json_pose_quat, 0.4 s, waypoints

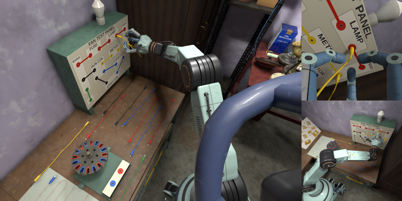R 615 -439 365, 100 1 -2, 2 -82 58, 26, tips 0 -21 132, 18 10 132, -19 10 132. Base. Camera 140 236 852, 26 -58 -77, -88 -46 5
{"arm": {"position": [0.615, -0.439, 0.365], "rotation": [0.210, 0.678, 0.219, 0.669], "gripper": 0.026, "thumb": [0.000, -0.021, 0.132], "index": [0.018, 0.010, 0.132], "middle": [-0.019, 0.010, 0.132]}, "base": [0.000, 0.000, 0.000]}

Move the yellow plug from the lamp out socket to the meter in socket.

{"arm": {"position": [0.664, -0.440, 0.366], "rotation": [0.213, 0.672, 0.223, 0.673]}}
